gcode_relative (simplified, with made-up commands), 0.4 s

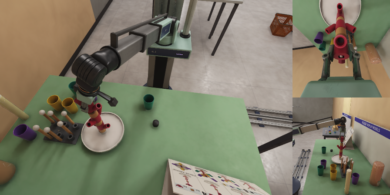R 833 -284 309, -5 -34 -94, 99 -16 0, 39. Base. Camera 1118 -15 815, -57 -6 -82, -13 99 2

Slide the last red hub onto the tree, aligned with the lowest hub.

G91 G1 X0.6 Y0.3 Z-8.8 A0.1 B0.2 C0.0 S28.9
